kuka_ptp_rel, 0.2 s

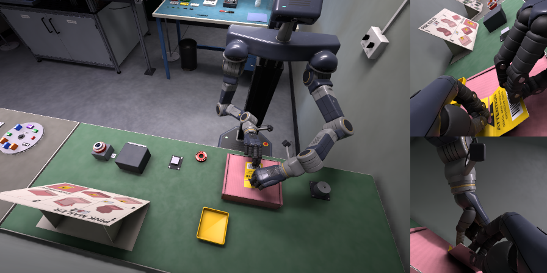R joints 10 10 -40 111 -40 -35 40, 556 -38 953, 82 12 -56, 55 9 83, 0, tips 14 41 124, 23 52 124, 5 51 125, -10 43 55, -22 42 51. L joints 14 79 -66 52 96 -63 -42, 633 -28 930, 7 -19 -98, -32 93 -20, 0, tips 14 -43 123, 24 -50 125, 6 -51 125, -10 -41 60, -22 -40 55. Torso joints 493. Base. Camera 991 -183 1699, -58 -11 -81, -20 98 1

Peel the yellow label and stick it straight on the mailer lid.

R: PTP_REL {A1 0.01, A2 0.08, A3 0.01, A4 -0.07, A5 0.09, A6 -0.01, A7 -0.01}
L: PTP_REL {A1 -0.04, A2 -0.12, A3 0.00, A4 -0.06, A5 -0.05, A6 0.05, A7 -0.08}
L: SET_thumb({thumb_x 3.3, thumb_y -23.0, thumb_z -11.0})
L: SET_index({index_x -3.0, index_y 10.2, index_z -4.0})
L: SET_middle({middle_x -0.5, middle_y 10.1, middle_z -5.8})
